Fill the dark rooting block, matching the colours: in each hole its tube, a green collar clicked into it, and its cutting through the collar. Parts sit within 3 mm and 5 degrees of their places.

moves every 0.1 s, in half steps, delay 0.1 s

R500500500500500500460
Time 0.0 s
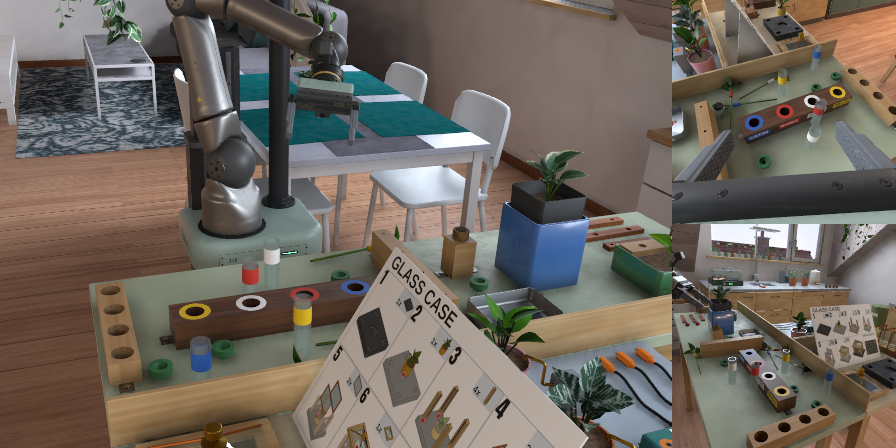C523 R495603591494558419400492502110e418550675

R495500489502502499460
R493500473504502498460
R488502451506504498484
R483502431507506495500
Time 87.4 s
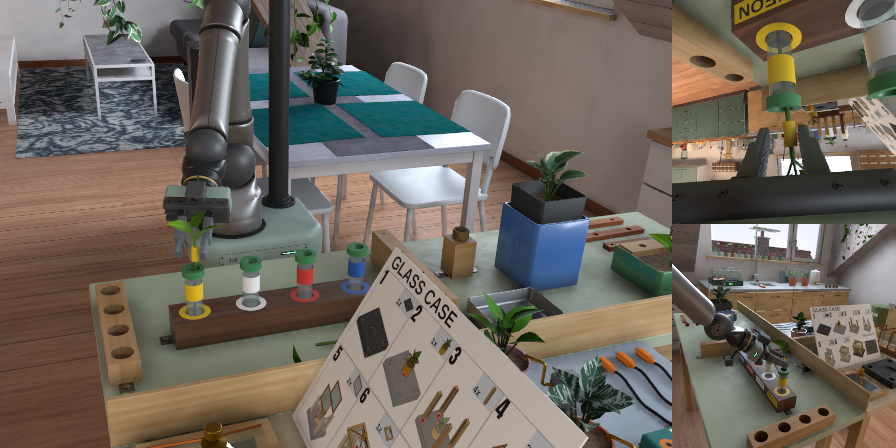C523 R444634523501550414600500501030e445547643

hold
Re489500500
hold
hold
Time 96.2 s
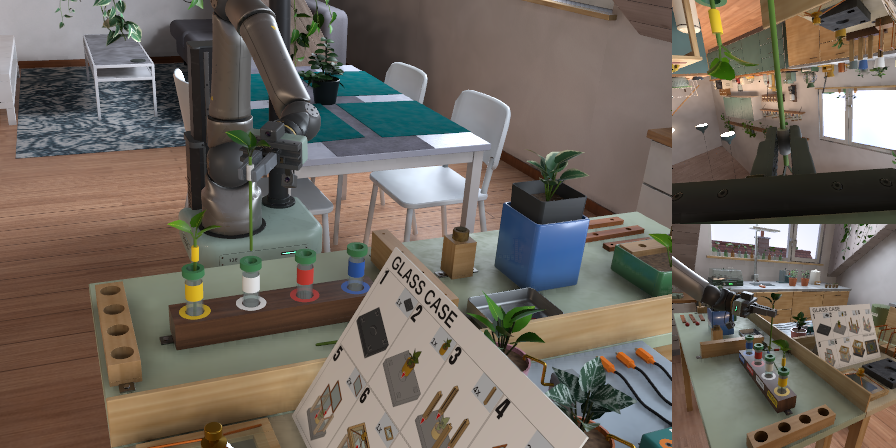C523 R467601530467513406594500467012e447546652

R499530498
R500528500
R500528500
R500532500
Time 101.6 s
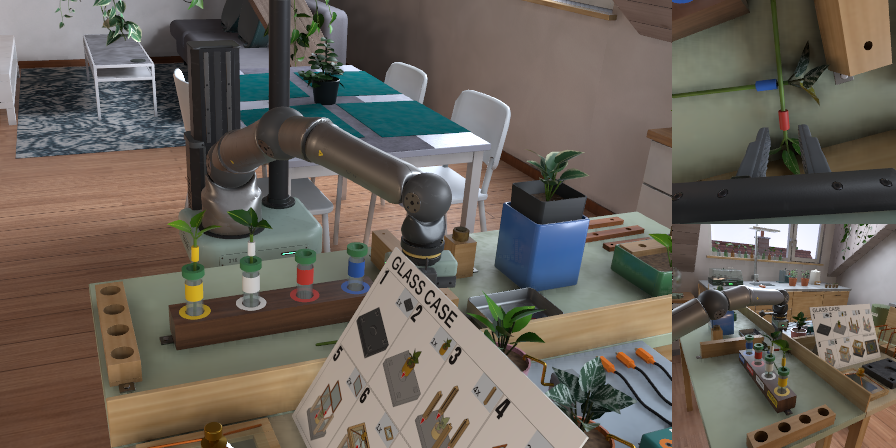C523 R538661515500600500599500514030e478599582

R501548502
R501542502e494514490
R500530500
R500514500
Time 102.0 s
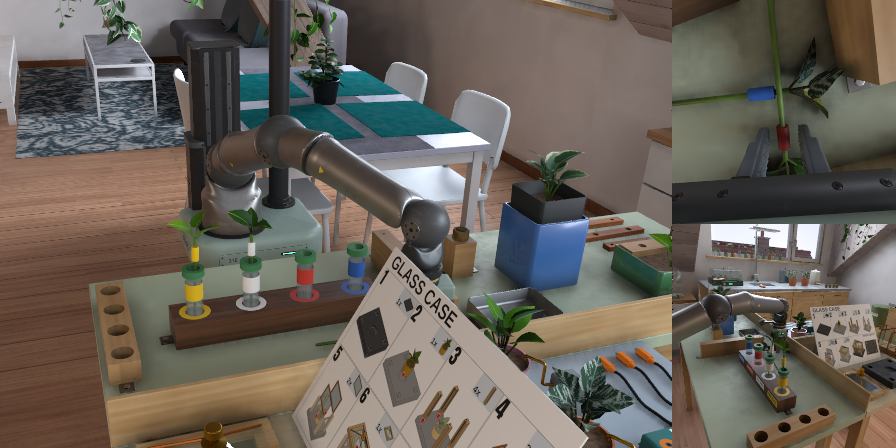C523 R538672515499600501599500514030e477602580

R500504500
hold
hold
R500500500500500500482
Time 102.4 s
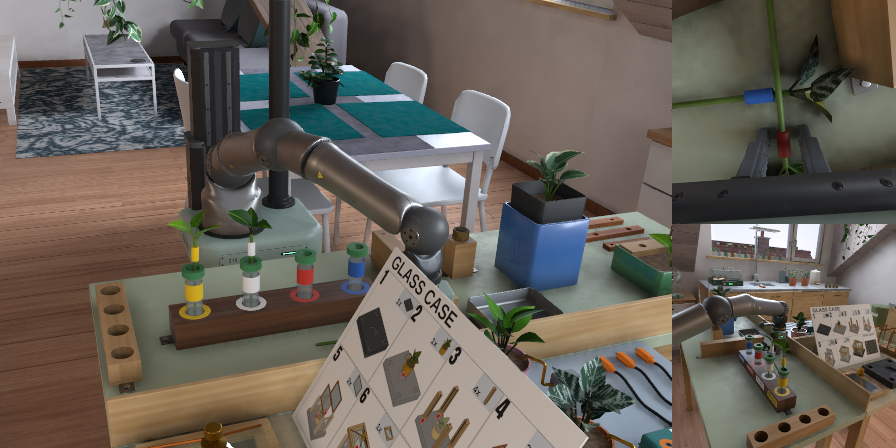C523 R539674515500600501599500514030e477603580

hold
hold
hold
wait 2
R499480503
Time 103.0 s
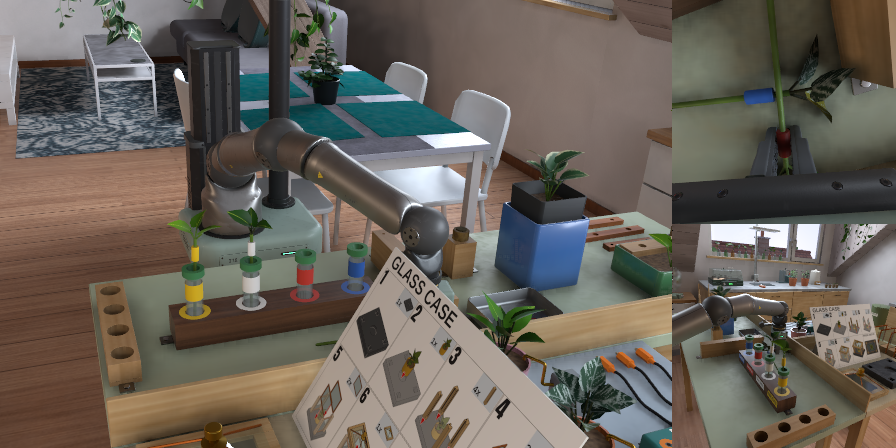C523 R539674515500600501599500514013e477603580

R495458504
R490432508496500500500
R485414511491502499500
R480400510489502500500
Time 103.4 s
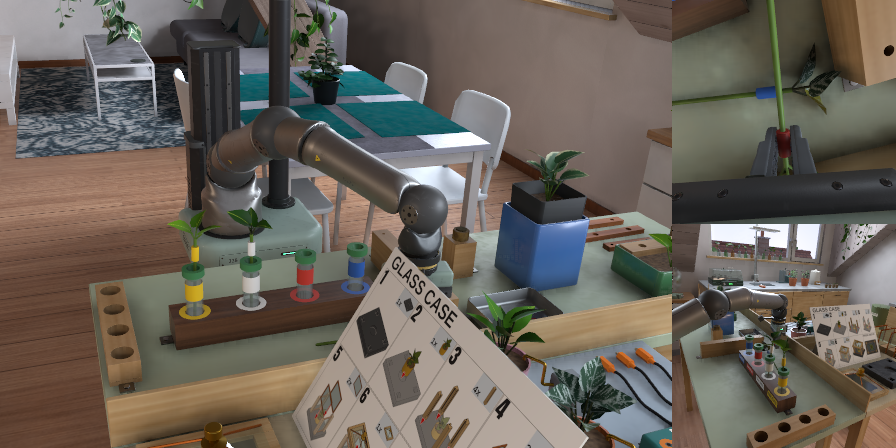C523 R537663516500600499599500514013e476598582

R479400511487502501500
R479400511485502500500
R477398512485502500500e473442535
R476398510487502501500
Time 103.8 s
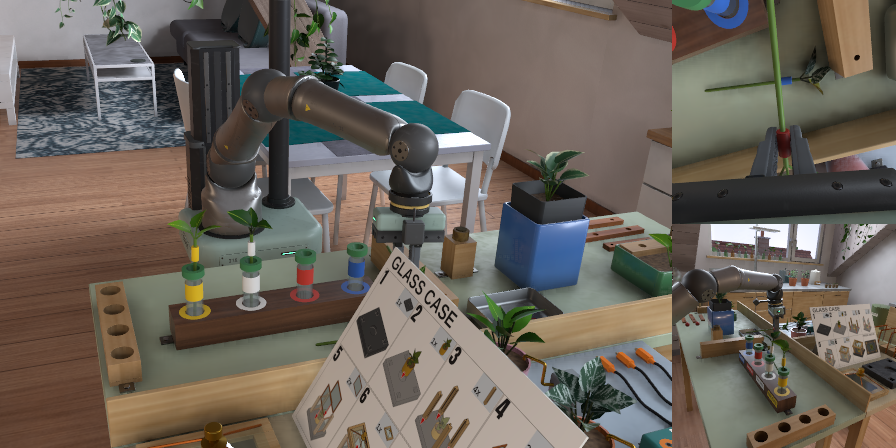C523 R532640519500599488599502512013e470583590

R478398509487502501500
R477400512483504501500
R472402511478504500500
R463410515470504501500
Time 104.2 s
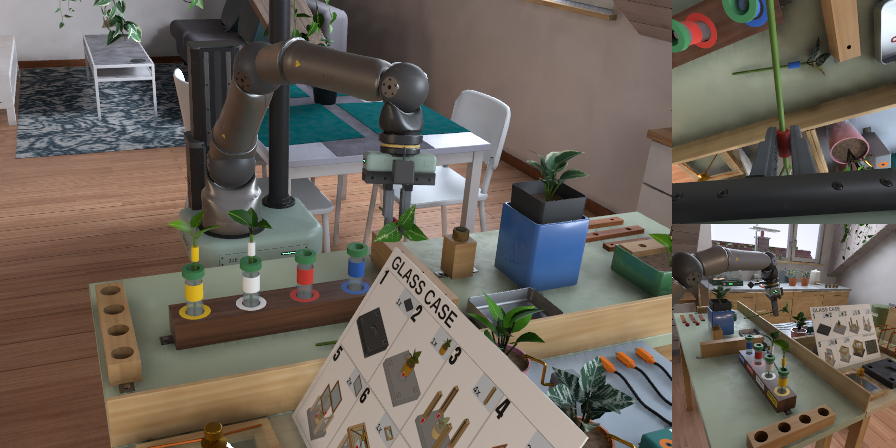C523 R527618521499597476600503509012e466572599

R457426517461506501500
R454452519451508501500
R449474519444508501500
R446486522442508500500
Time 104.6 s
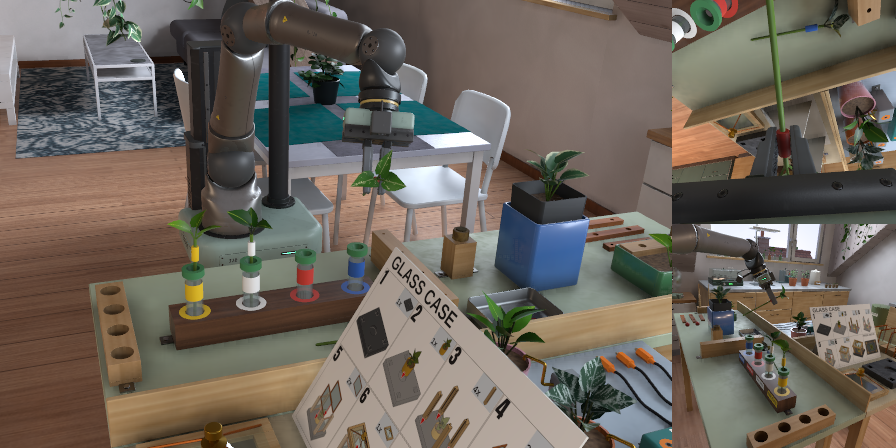C523 R517604525496584445600506503012e457557618

R444490523442508500500
R445490525442508502500
R447490528442510502500
R447488528442510500500
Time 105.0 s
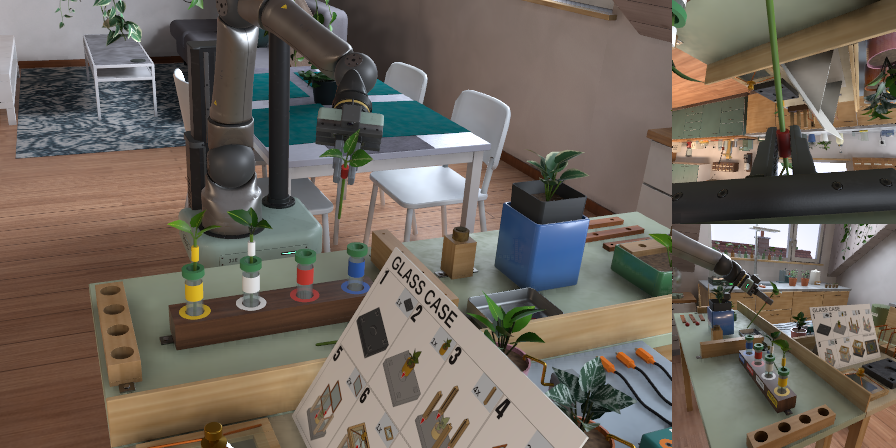C523 R505601530491551415600506493012e451548643

R449488528442508500500
R454492525449506502500
R463498520457506500500
R473504513468506500500
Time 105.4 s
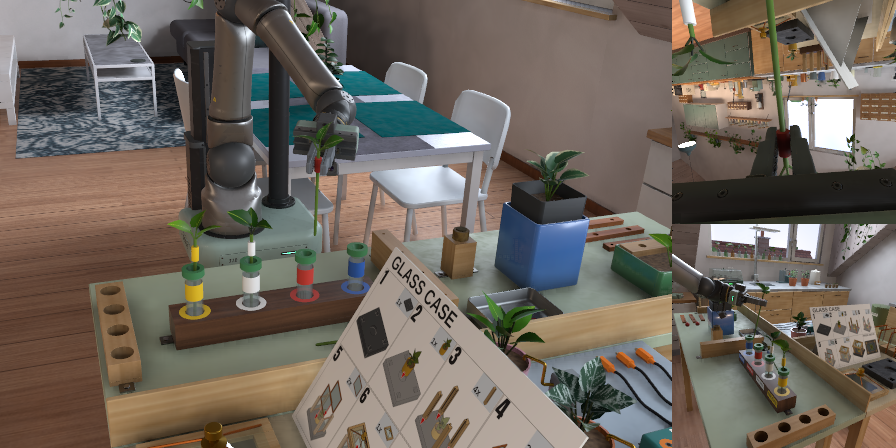C523 R494599536486513402599502486012e449546652

R486510508480502499500
R495508504491500499500
hold
R500500500500502500500
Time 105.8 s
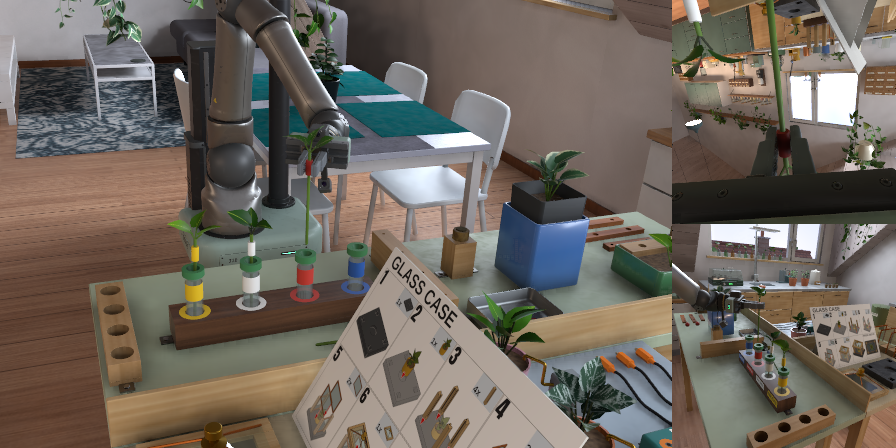C523 R491600538485500401599500485012e450547649

hold
hold
R498514501498500501500
R497526499
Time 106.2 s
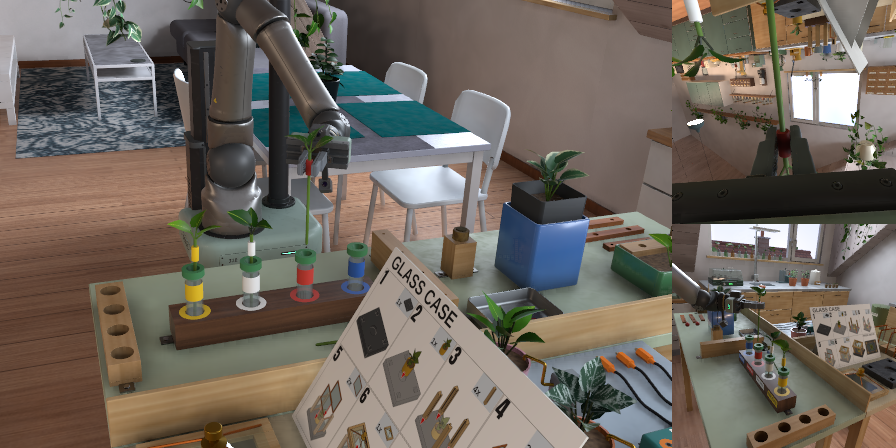C523 R491600538484500401599500484012e450547649

R499530498498500501500
R500526500
R500528500
R500530500
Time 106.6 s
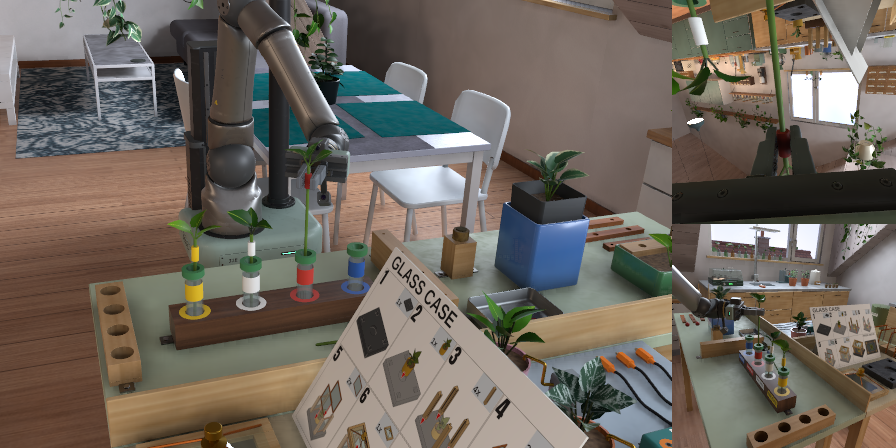C523 R491607538484499401599500484012e452548644

R500542500
R500556500e511514448
R500566500
R499568498
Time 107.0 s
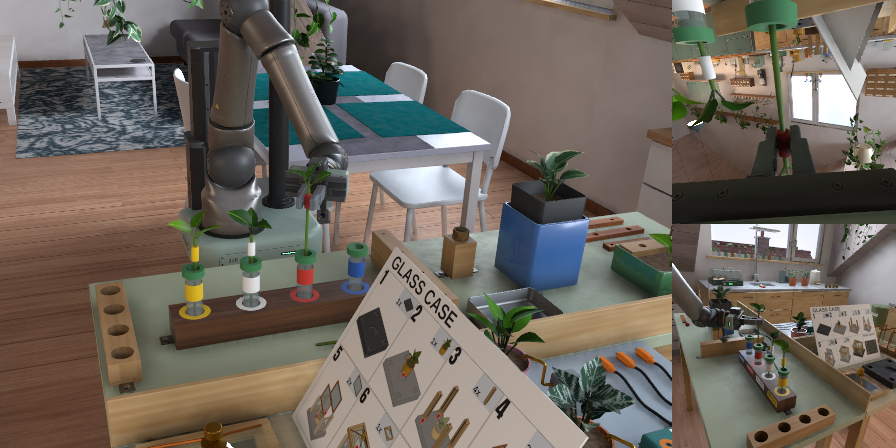C523 R491618538484499401599500484012e454550636

R502564499
R500558500
R500544500
R500528500
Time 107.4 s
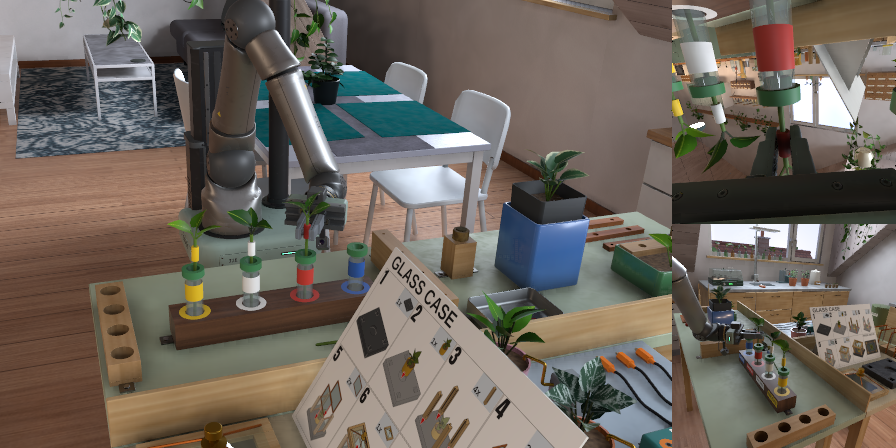C523 R491631538484499401599500484012e458555623

R498514501
R500504500
hold
R500500500
R500500500500500500518
hold
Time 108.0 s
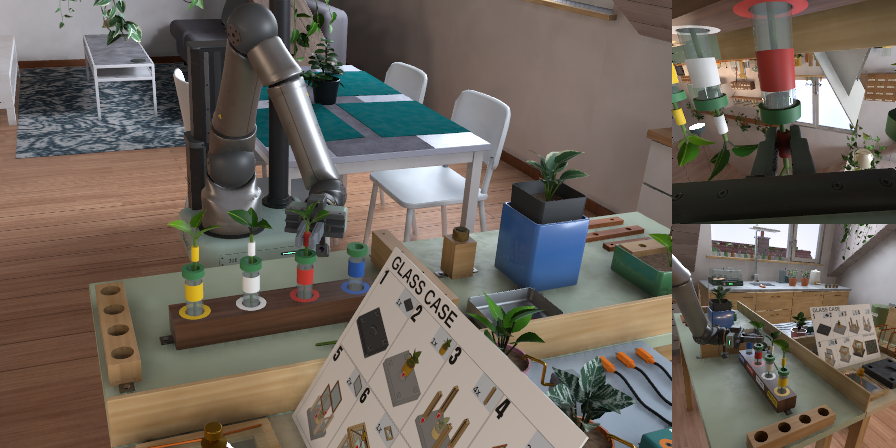C523 R491634538484498401599500484012e460557619

R500500500
hold
hold
hold
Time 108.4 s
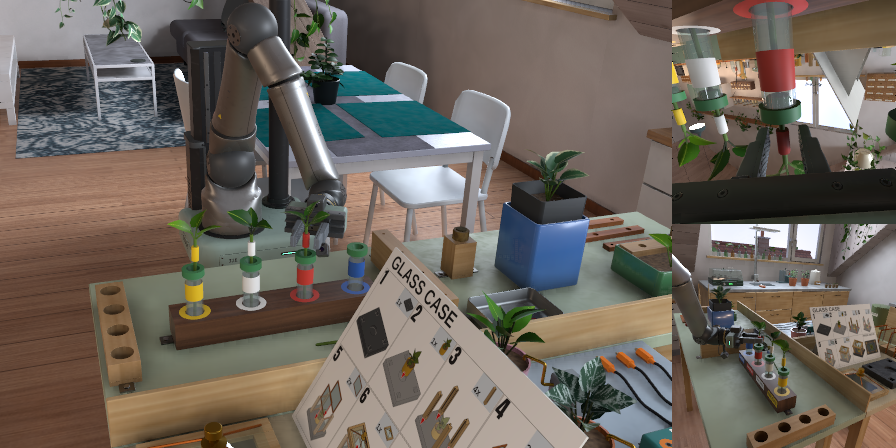C523 R491634538484498401599500484030e460557619

hold
R502498521
R507494543
R516482565
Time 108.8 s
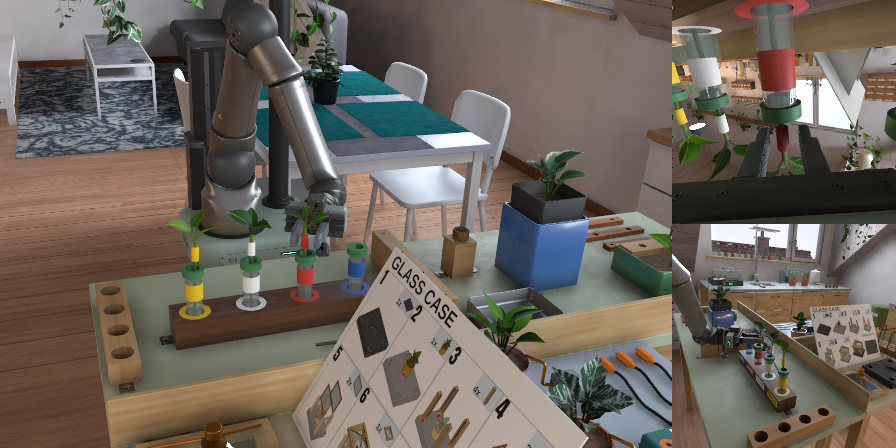C523 R491634540484499401599500484030e460556620

R524466574
R530444572
R533430560501502497500
R531432544505506496500
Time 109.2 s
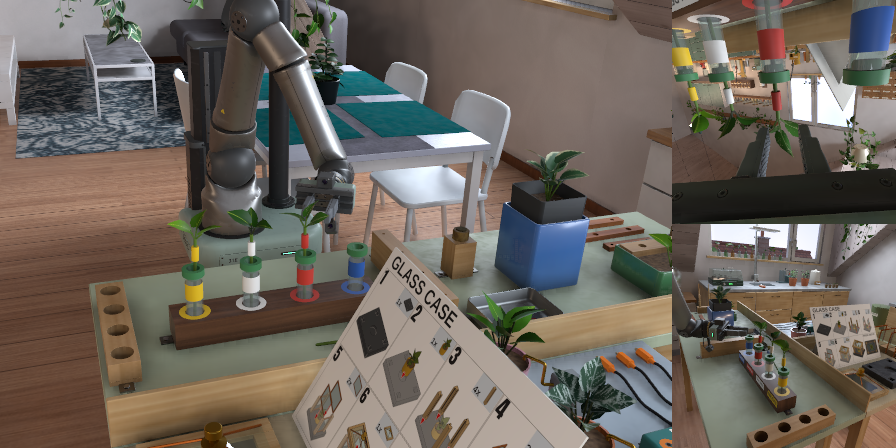C523 R496626555484498401599500484030e459551633

R525442529510512492500
R518464506515520485500
R507484486521528478500
R507500469527534472500
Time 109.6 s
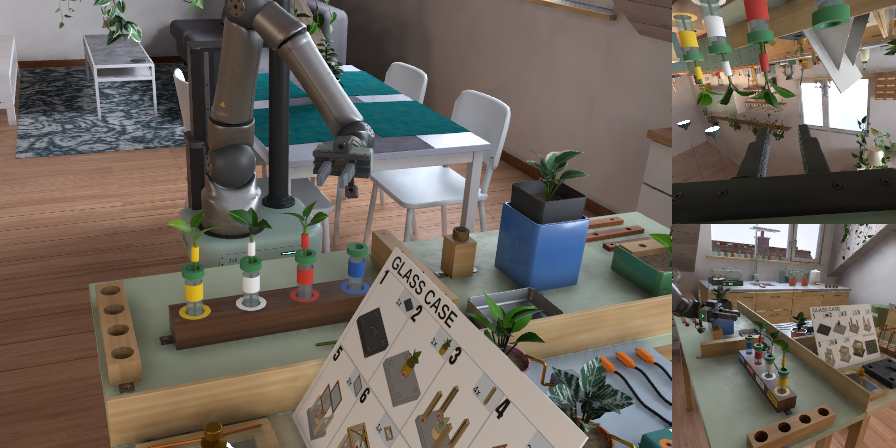C523 R501614561475507403597495475030e455548646

R510508461530538468500
R518512454533540469500
R524512449533542469500
R531510449532542467500
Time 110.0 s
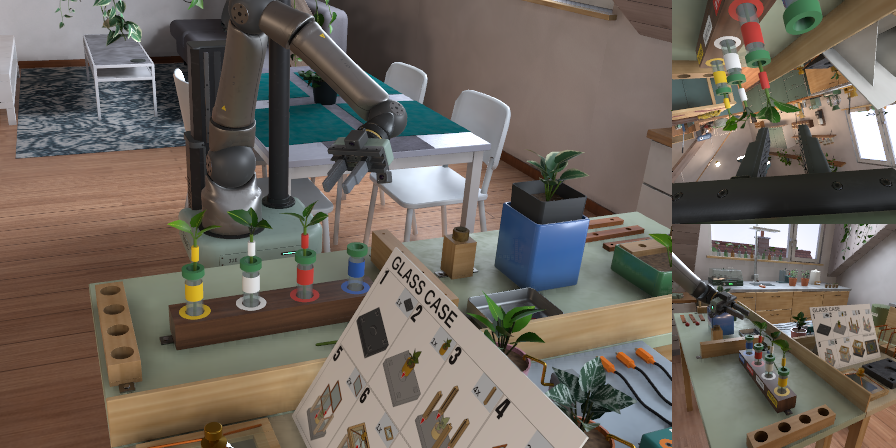C523 R504615553454536419582483446030e459550636

R535510449532540467500
R536508451530538468500
R537508453531538470500e535556412
R535508458528534473500e534560419
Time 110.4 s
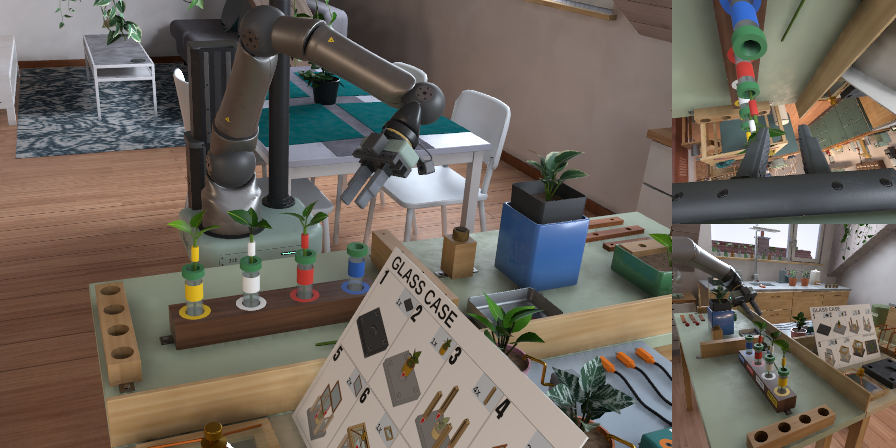C523 R511617542446566448556483419030e467559618

R530512462522530476500
R529530471516524481500
R530556473514518486500
R529578475511514489500
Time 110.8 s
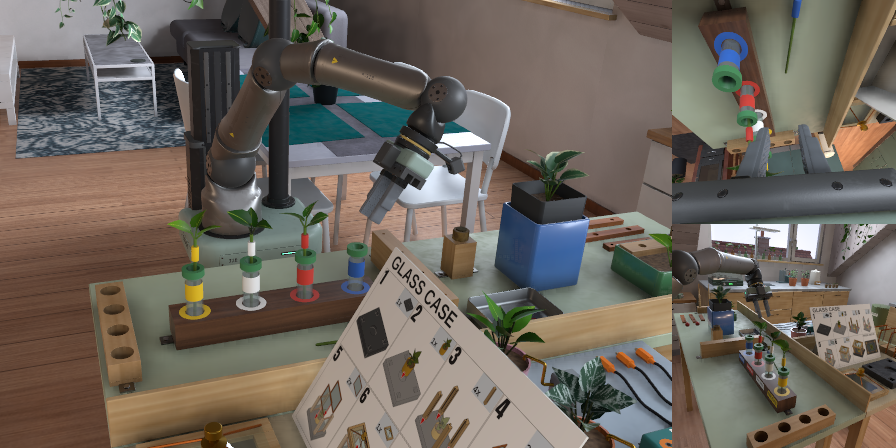C523 R518621534451583475533491406030e475572603

R530594477507512491500
R528600480508510493500e522556459
R528600480508508493500e521560461
R524588484506508493500e518554469
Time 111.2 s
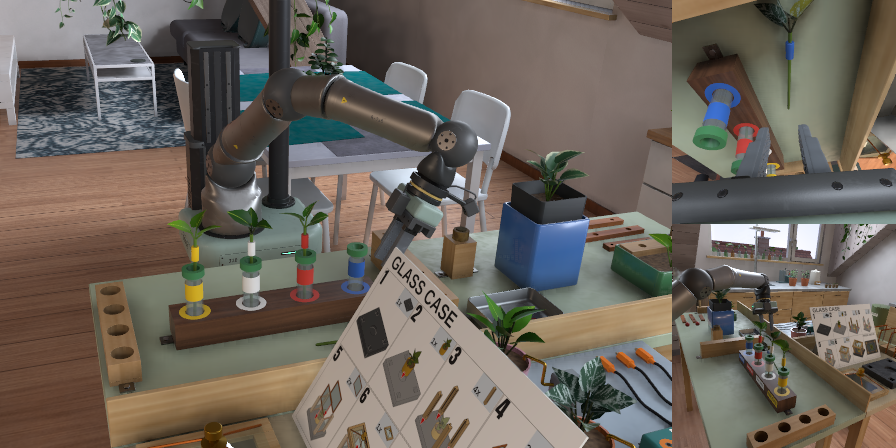C523 R525641529455588487523497403030e481585593

R523572488504506494500
R515552489502504495500
R508532493501502497500
R503514497
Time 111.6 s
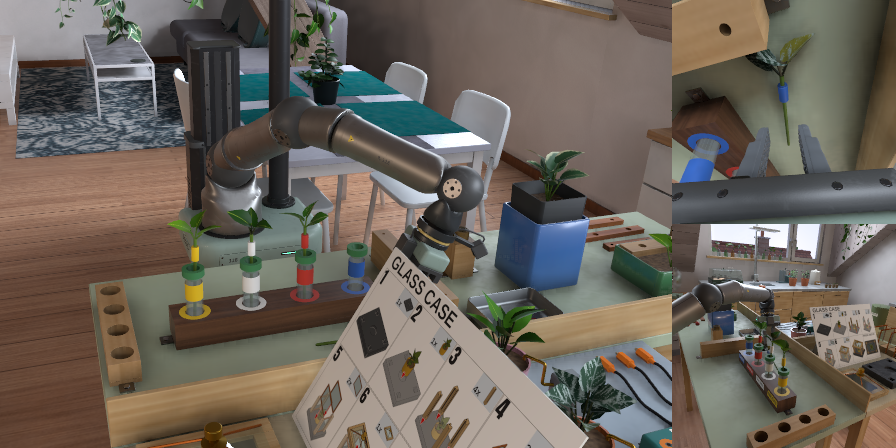C523 R530658526458590492518500402030e485595588

hold
R500500500
hold
R500502500
R503518501
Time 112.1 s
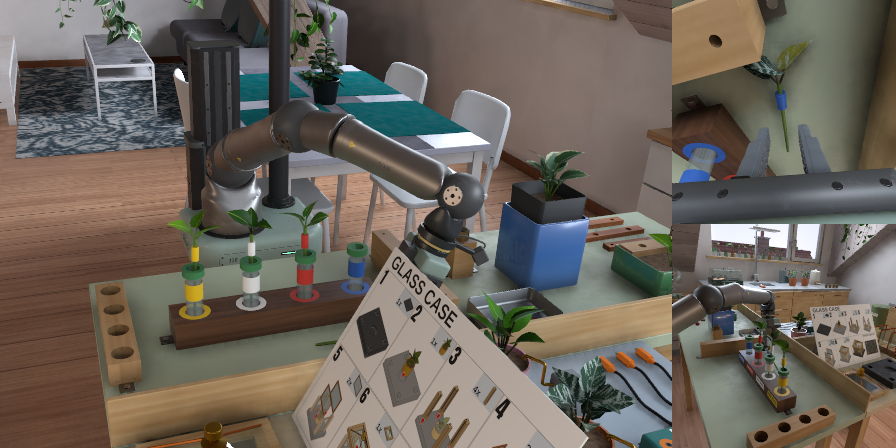C523 R530659526458591492518500402030e485596587

R505536502502500499500
R505548502
R503548503
R503540503500498500500
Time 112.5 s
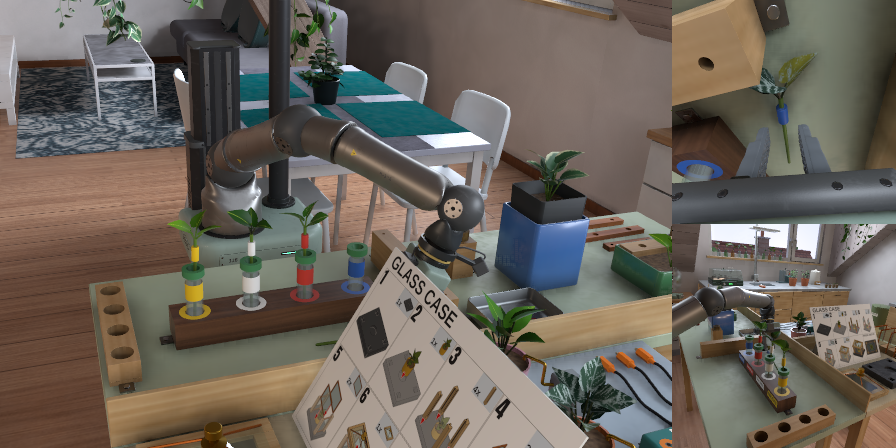C523 R531666526459591493518500402030e486599586

R504528500
R502514499
R500506500
hold
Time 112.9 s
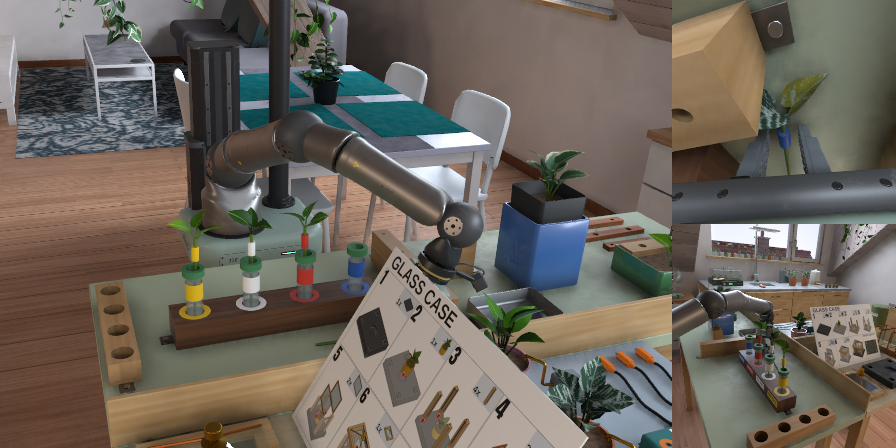C523 R532673526459591493519500402030e486601585

hold
R500498500500500500481
hold
hold
hold
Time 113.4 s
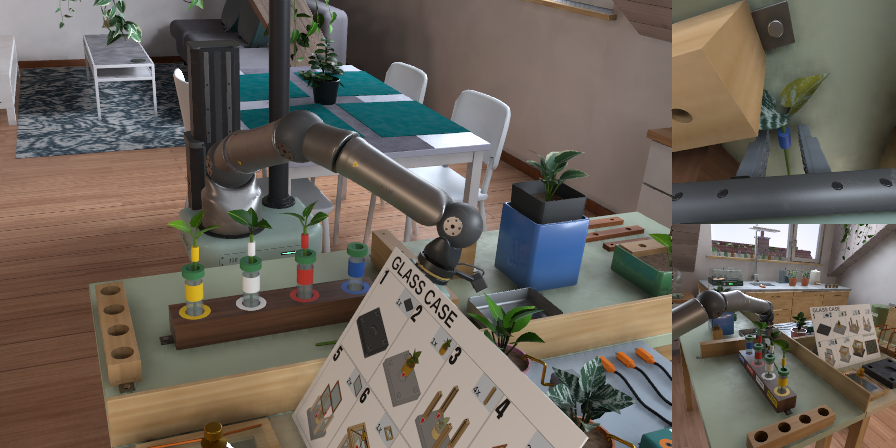C523 R531673526459591492519500402030e486601585

hold
hold
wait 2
R498480501
R496458502502498504500
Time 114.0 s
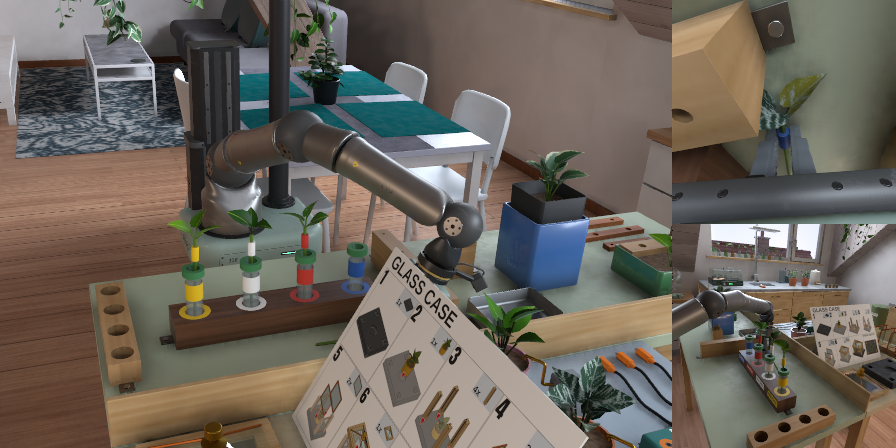C523 R531673526459591492519500402012e486601585

R490430506507490512500e506492508
R486412512515482520500e510494513
R480400519518476527500
R476400521521472530500
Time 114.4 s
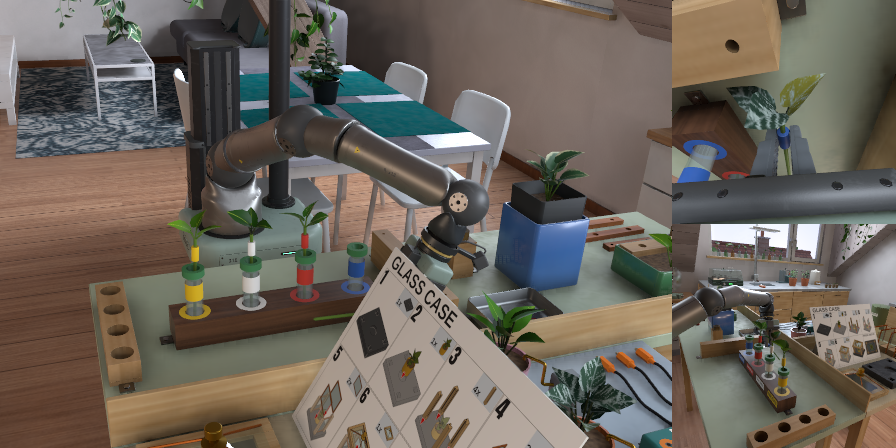C523 R529658528452587494526508404012e487598588

R479414517518474529500
R484430513514480524500e531492528
R486440512514482523500e538486541
R485440511513482521500e544486549
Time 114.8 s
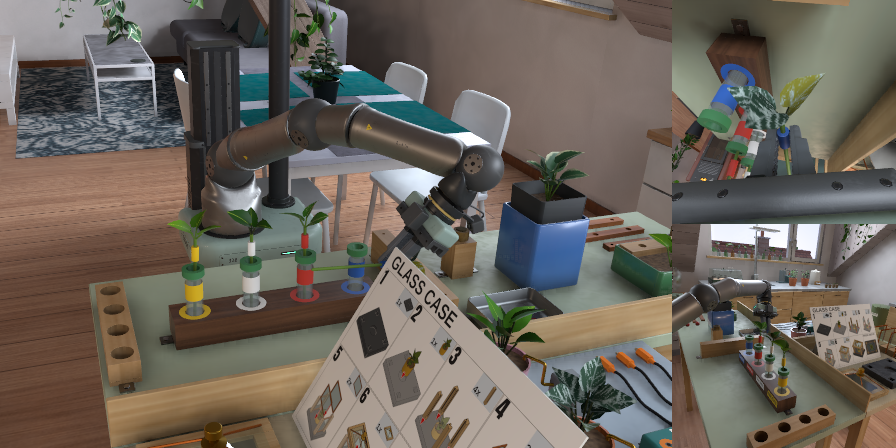C523 R525639531436577495540527412012e493596593

R485440511512482519500e547488552
R487440510512482519500e545494551
R485438511512482519500e544498545
R483434511516480524500e540504544
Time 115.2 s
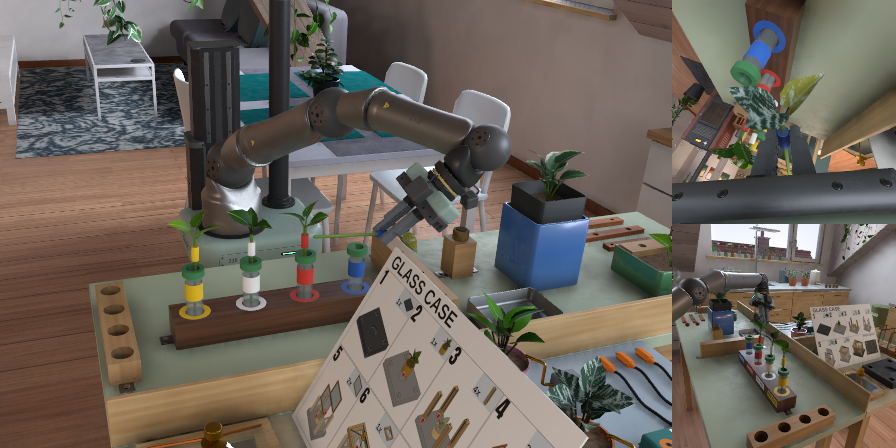C523 R522626534426567492547542422012e503593604

R483426511518476527500e532500541
R482424509519474531500e518490538
R482428509521468537500
R486438508525464540500
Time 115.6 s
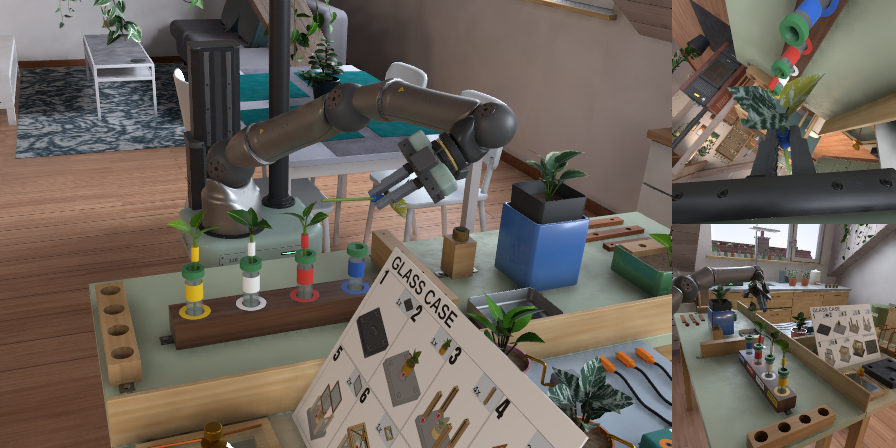C523 R519610537417553486549561438012e510592613

R492452506527464539500
R494470500527464541500
R499484498526464541500
R501490497525462540500
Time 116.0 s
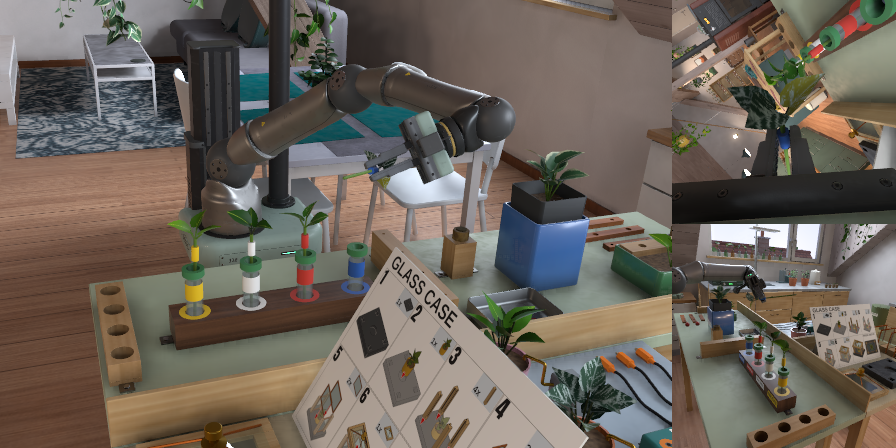C523 R516600538410531470541585466012e511585625

R503494497527462539500
R504494498527464539500
R504496498527464539500
R501498502527462539500
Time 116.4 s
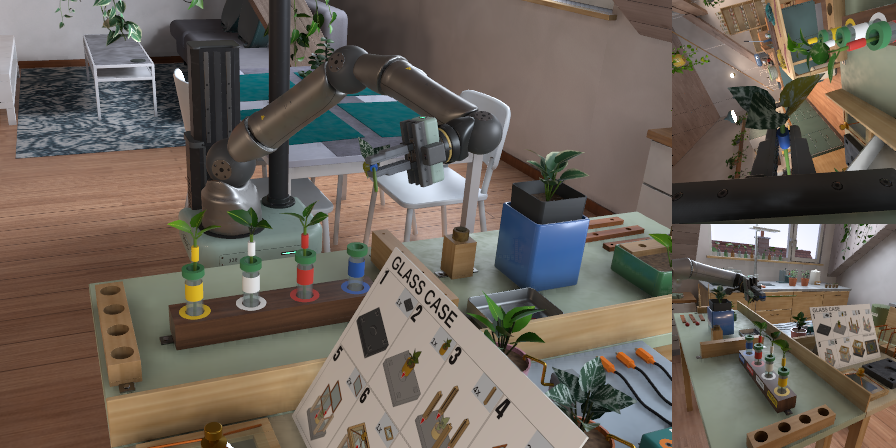C523 R517598537415512449518598494012e509577636

R502498504527462539500
R502498504527464539500
R500500504527464539500
R499500507527464539500
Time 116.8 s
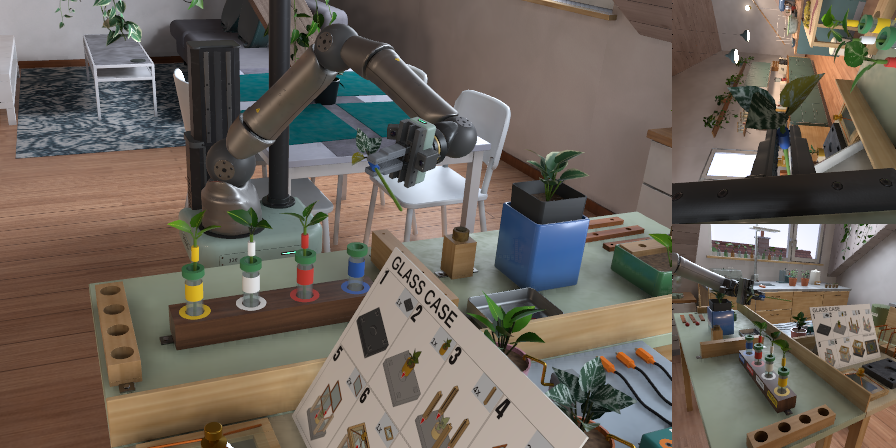C523 R517597538431501428486598515012e501568645

R499500507527464539500
R499502507527462539500
R497502510527462539500
R498502512527464539500
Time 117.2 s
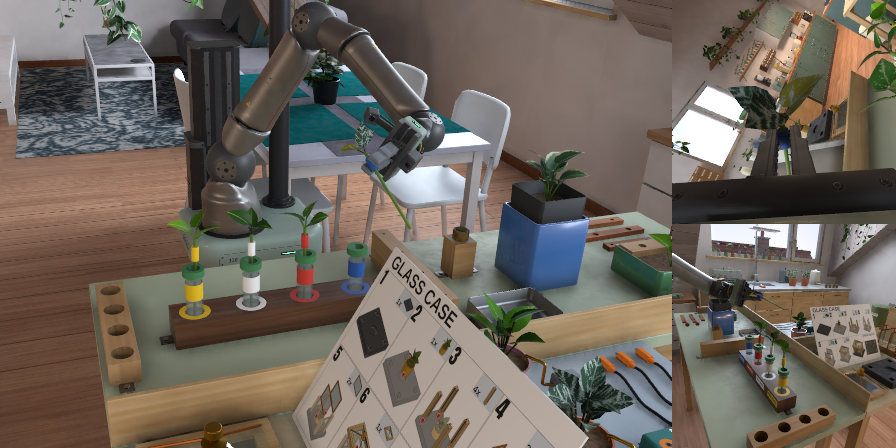C523 R517598539454501411452584525012e488558651

R500504511527464539500
R497504510527464539500
R497504510527464539500
R499506513527464539500
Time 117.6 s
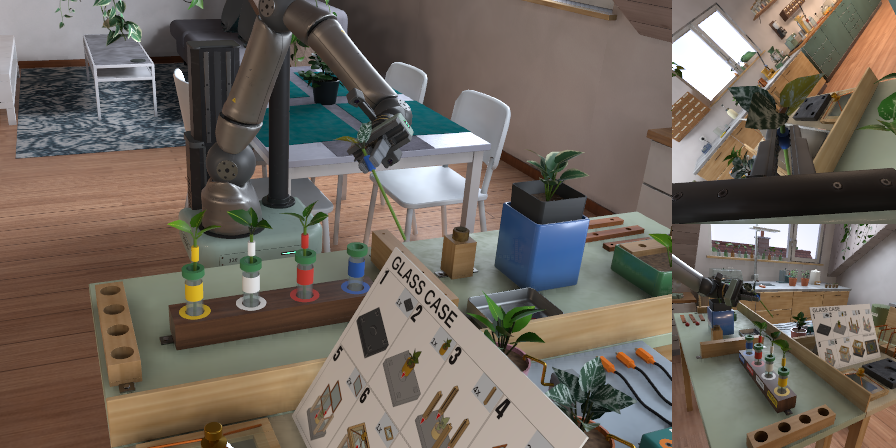C523 R517598542480510403422559522012e470550653

R497508514527462539500
R495506515527462539500
R495506515527464539500
R498508516527464539500
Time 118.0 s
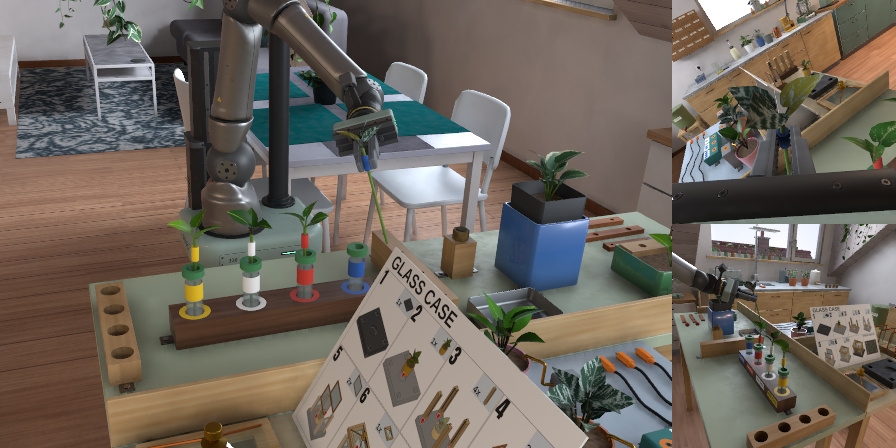C523 R516600545502528404405529506012e451546654

R497506514524468533500
R497504510518474527500
R499504507512482519500
R498502505509490511500
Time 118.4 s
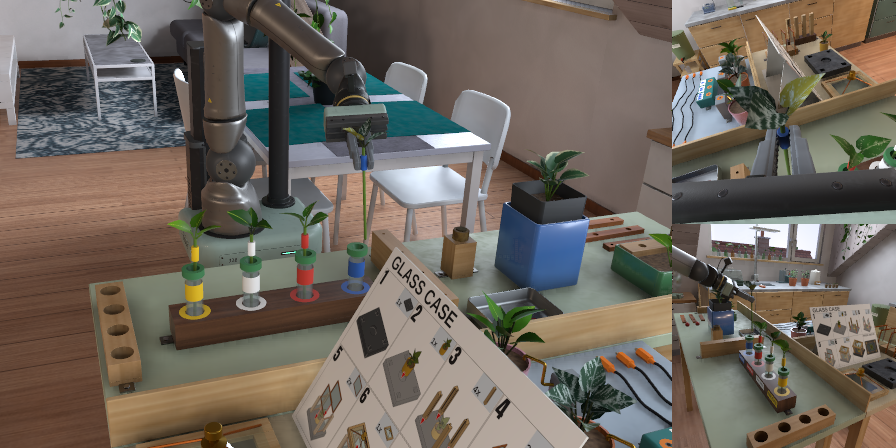C523 R515601548515546413401505486012e440546654

R499500503
R500500500501498502500
hold
hold
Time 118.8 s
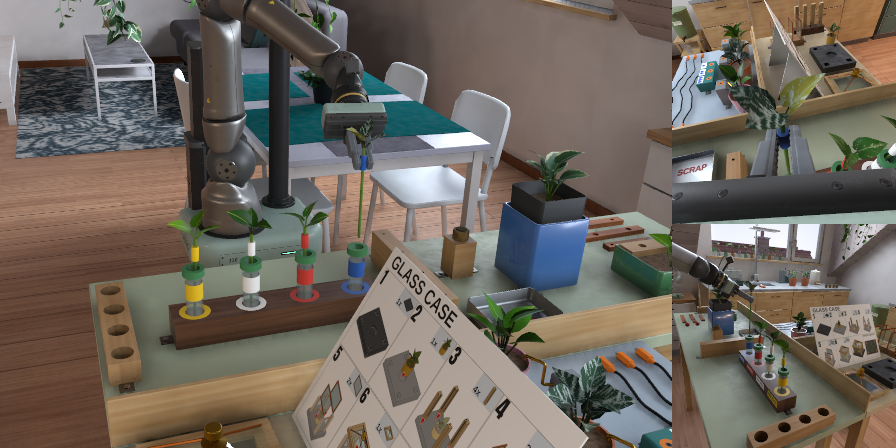C523 R515601548517550415402500481012e439546654

R499504498505502502500
R500508496512502504500
R501512493519500503500
R501510493523500504500
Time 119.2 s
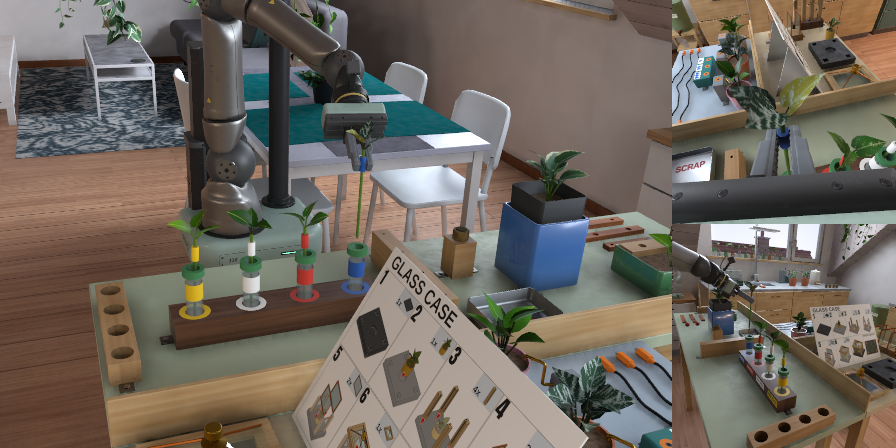C523 R515602548515555418402500482012e440546654

R501510493523500504500
R502512495519498503500
R500518496512498504500
R499526498507500501500
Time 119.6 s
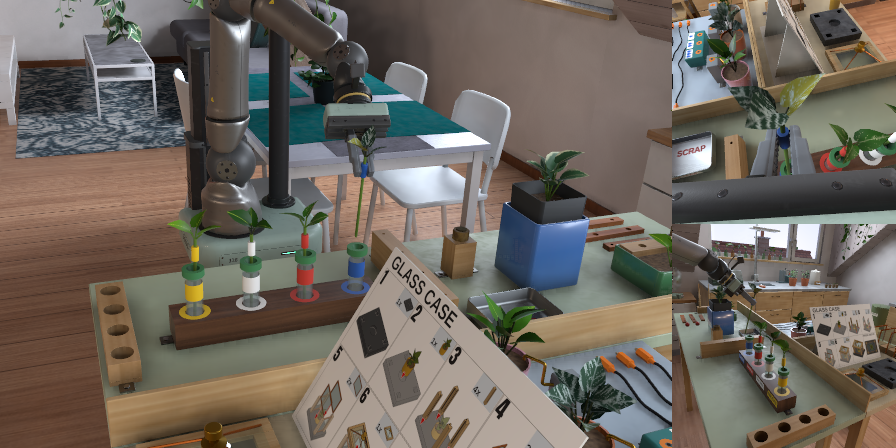C523 R515605547514568428402500481012e446546653

R502530499
R500532500
R500540500
R498550501
